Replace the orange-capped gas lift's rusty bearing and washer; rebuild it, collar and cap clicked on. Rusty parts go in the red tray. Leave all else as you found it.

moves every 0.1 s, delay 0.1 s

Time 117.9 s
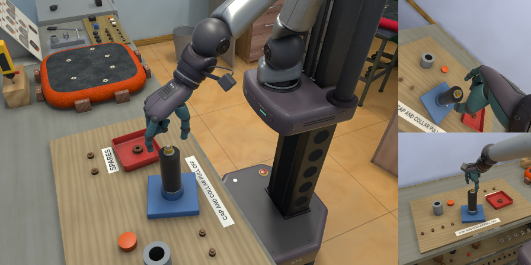C541 R480621378498600499414497449045t515506624i515588626m506544574r490540566l478539559e568532443

R497509457500497500500e497515460
R496522447500497500500
R495527442499496500500
R495529440499496500500
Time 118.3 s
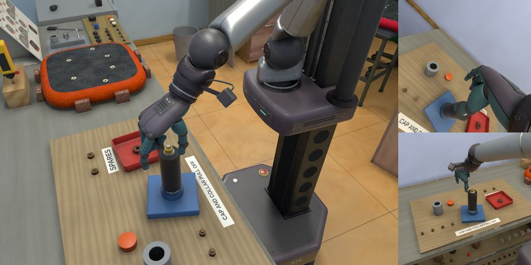C541 R479627362498600499416498446046t515505624i515588626m506544574r490540566l478539559e566538428

R495529439499495500500
R496529439499495500500
R496531443499496500500
R497535450499497500500
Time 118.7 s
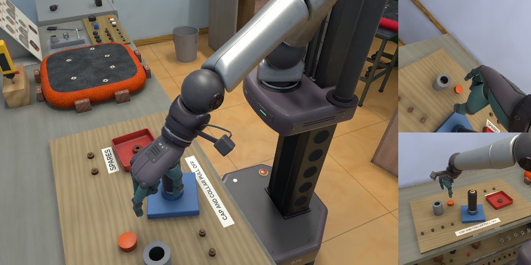C541 R477637342498600499419498442046t515505624i515588626m506544574r490540566l478539559e560548413

R498535462
R499531478
R500522490
R500512498
